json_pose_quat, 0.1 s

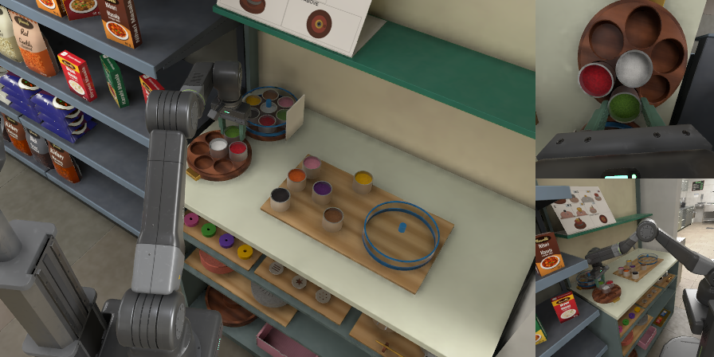R 104 697 60, 0 0 -100, -95 31 0, 55. Base. Camera 361 -458 1200, -8 65 -75, 99 12 0
{"arm": {"position": [0.104, 0.697, 0.060], "rotation": [0.001, -0.588, 0.809, 0.002], "gripper": 0.055}, "base": [0.000, 0.000, 0.000]}

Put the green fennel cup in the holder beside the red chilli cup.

{"arm": {"position": [0.104, 0.697, 0.051], "gripper": 0.051}}
